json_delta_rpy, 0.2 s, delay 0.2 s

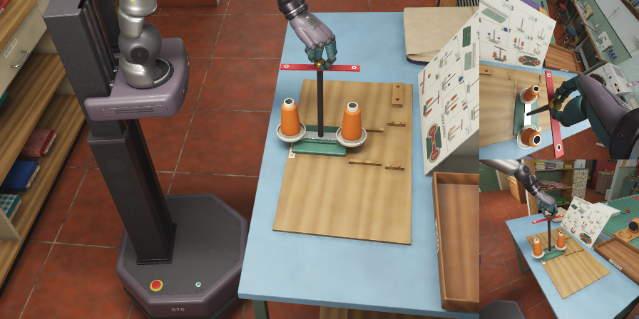R 530 -96 300, -1 2 -100, 75 -66 -1, 20, tips 16 28 124, 24 64 126, 6 64 125, -10 43 56, -22 42 51. Base. Camera 465 -1248 1186, -10 68 -73, 99 3 -11

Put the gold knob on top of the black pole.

{"arm": {"position": {"x": -0.7, "y": 0.3, "z": -0.1}, "rotation": {"roll": 0.0, "pitch": 0.0, "yaw": -21.8}, "grip": 0.06}}
